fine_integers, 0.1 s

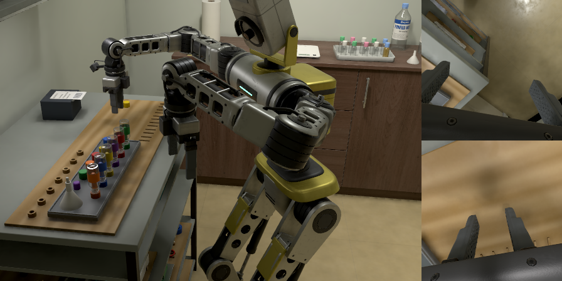R 367 -469 941, 1 0 -100, -59 -81 0, 37. L 362 179 1061, 0 0 -100, 0 100 0, 110. Base. Camera 687 1117 1607, -35 -82 -45, -92 38 1
36694,-46885,94102,-29858,9665,-66,3729,36206,17931,106051,5,-31413,12,11000,0,0,0

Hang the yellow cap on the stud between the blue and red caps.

34440,-52014,93502,-29177,11603,66,4029,36213,17928,106049,3,-31415,-1,11000,-1,-2,2
